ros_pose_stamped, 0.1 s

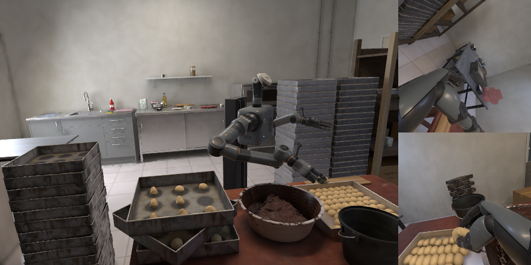R 524 -372 214, 74 31 -60, 45 -89 10, 19, tips 16 26 124, 25 61 125, 6 62 125, -13 41 65. L 436 352 346, 87 -50 2, -47 -80 37, 96, tips 17 13 122, 29 -106 123, 6 -107 125, -18 -107 121. Base. Camera 658 -1586 722, -55 80 -23, 83 56 -4
right_pose: {position: {x: 0.5238, y: -0.3720, z: 0.2145}, orientation: {x: -0.864, y: -0.231, z: -0.444, w: 0.062}}
right_gripper: {position: 0.0190}
right_thumb: {thumb_x: 0.0164, thumb_y: 0.0260, thumb_z: 0.1238}
right_index: {index_x: 0.0248, index_y: 0.0613, index_z: 0.1246}
right_middle: {middle_x: 0.0056, middle_y: 0.0617, middle_z: 0.1251}
right_ring: {ring_x: -0.0132, ring_y: 0.0407, ring_z: 0.0651}
left_pose: {position: {x: 0.4356, y: 0.3524, z: 0.3462}, orientation: {x: 0.698, y: -0.053, z: 0.643, w: 0.310}}
left_gripper: {position: 0.0960}
left_thumb: {thumb_x: 0.0169, thumb_y: 0.0127, thumb_z: 0.1219}
left_index: {index_x: 0.0291, index_y: -0.1060, index_z: 0.1235}
left_middle: {middle_x: 0.0056, middle_y: -0.1069, middle_z: 0.1246}
left_ring: {ring_x: -0.0180, ring_y: -0.1070, ring_z: 0.1210}
base: {forward: 0.0000, left: 0.0000, turn_left: 0.000}

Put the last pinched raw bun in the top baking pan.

right_pose: {position: {x: 0.5042, y: -0.4236, z: 0.2254}, orientation: {x: -0.876, y: -0.178, z: -0.447, w: 0.035}}
right_gripper: {position: 0.0154}
right_thumb: {thumb_x: 0.0166, thumb_y: 0.0284, thumb_z: 0.1234}
right_index: {index_x: 0.0249, index_y: 0.0599, index_z: 0.1243}
right_middle: {middle_x: 0.0056, middle_y: 0.0602, middle_z: 0.1239}
right_ring: {ring_x: -0.0132, ring_y: 0.0406, ring_z: 0.0645}
left_pose: {position: {x: 0.4357, y: 0.3528, z: 0.3458}, orientation: {x: 0.698, y: -0.052, z: 0.643, w: 0.310}}
base: {forward: 0.0001, left: -0.0001, turn_left: 0.000}
